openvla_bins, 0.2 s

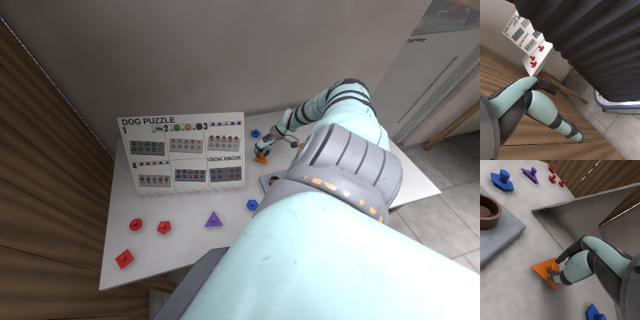R 95 -20 868, -3 60 80, -98 13 -13, 8, tips 13 24 104, 13 54 106, 6 36 62. L -257 640 337, -3 60 80, 5 80 -60, 81, tips 13 10 103, 18 -89 104, 3 -90 105. Base. Head -55 52. Camera 1475, 3 -60 -80

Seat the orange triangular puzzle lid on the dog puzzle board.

128 129 130 128 128 128 9 128 127 128 128 128 128 128 128 128 128 128 128 128 128 128 255 128 128 128 128 128 128 128 128 128 128 128 128 128 128
